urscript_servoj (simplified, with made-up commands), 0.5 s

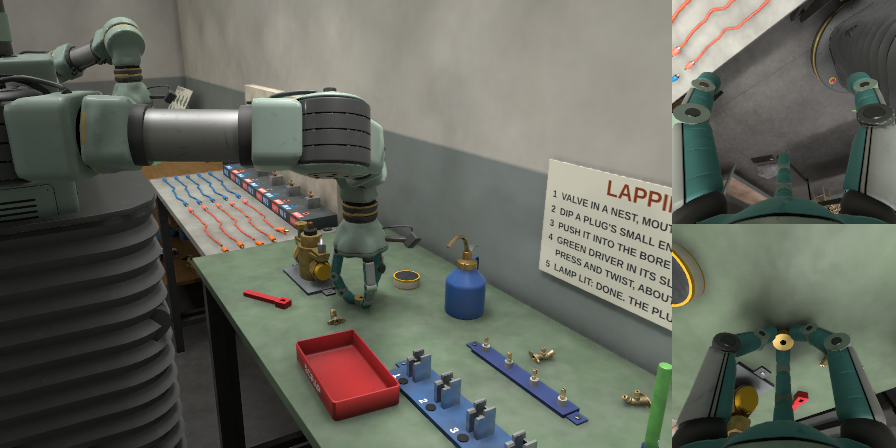R joints 90 28 -111 89 -114 82 17, 531 -148 15, 0 0 -100, -94 -35 0, 18, tips 0 -17 146, 15 7 146, -16 8 146. L joints 86 94 -62 138 -121 133 -92, 248 409 221, 0 0 -100, 0 -100 0, 142, tips 0 82 147, 71 -41 147, -71 -41 147. Torso joints 251. Base. Camera 104 -958 468, 40 86 -32, 90 -43 -3
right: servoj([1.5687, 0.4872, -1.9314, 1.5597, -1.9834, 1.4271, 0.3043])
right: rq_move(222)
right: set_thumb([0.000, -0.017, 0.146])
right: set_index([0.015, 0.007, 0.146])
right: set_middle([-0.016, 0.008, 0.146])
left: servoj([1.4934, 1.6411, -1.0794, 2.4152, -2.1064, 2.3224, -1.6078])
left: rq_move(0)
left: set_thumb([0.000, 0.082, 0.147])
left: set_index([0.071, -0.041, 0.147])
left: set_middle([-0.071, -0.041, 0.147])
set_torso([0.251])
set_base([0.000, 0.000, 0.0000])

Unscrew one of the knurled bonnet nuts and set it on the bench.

right: servoj([1.6087, 0.4960, -1.9154, 1.5821, -1.9709, 1.4733, 0.3768])
right: rq_move(210)
right: set_thumb([0.000, -0.021, 0.147])
right: set_index([0.018, 0.009, 0.146])
right: set_middle([-0.019, 0.010, 0.146])
set_base([0.000, 0.000, 0.0003])
